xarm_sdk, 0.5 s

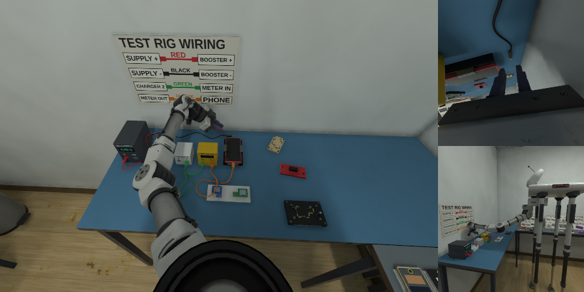R 914 28 69, 17 -69 -70, 98 13 12, 22. Base. Camera 249 4 666, 67 3 -74, 5 -100 0
arm.set_servo_cartesian([913.7, 28.3, 69.1, 170.6, 44.6, 90.9])
arm.set_gripper_position(172)
base.move(0.0, 0.0, 0.0)

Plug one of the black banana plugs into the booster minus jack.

arm.set_servo_cartesian([919.7, 23.2, 46.5, 169.8, 47.1, 92.9])
